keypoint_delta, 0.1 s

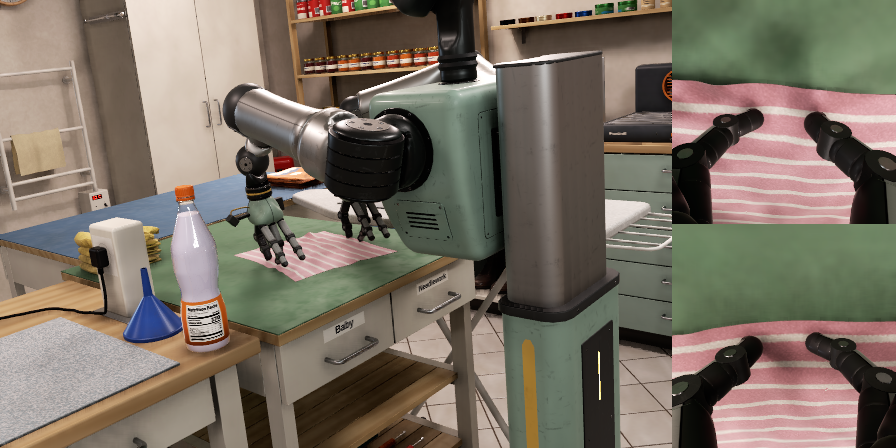R -1 466 1782, -8 100 -5, 56 1 -83, 31, tips 0 -25 145, 23 103 129, 0 24 147, -23 102 129. L -200 466 1648, 7 100 5, -55 -1 83, 30, tips 0 24 145, 23 -103 129, 0 -23 146, -23 -103 129. Base. Camera 1347, -2 24 97, 99 10 0

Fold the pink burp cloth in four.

R500500500498501503503501496t500500500i500500499m500500500r500500500 L500501499503501497498501504t500500500i500500501m500500500r500501500 B500500500
